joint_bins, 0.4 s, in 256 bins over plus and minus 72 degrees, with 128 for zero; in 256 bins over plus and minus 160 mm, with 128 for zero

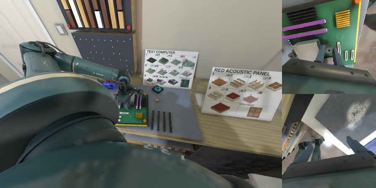R joints 100 83 -94 118 -86 95 -145, 362 -380 216, 0 0 -100, 0 -100 0, 110. L joints 22 95 -48 127 -103 67 148, 288 391 77, 0 1 -100, -94 -35 0, 25. Torso joints 436. Base. Head 46 44. Camera 86 59 547, 50 51 -70, 72 -69 0

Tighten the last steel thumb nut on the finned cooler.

128 128 128 128 128 128 128 255 128 128 128 128 128 128 128 30 128 128 128 128 128 128
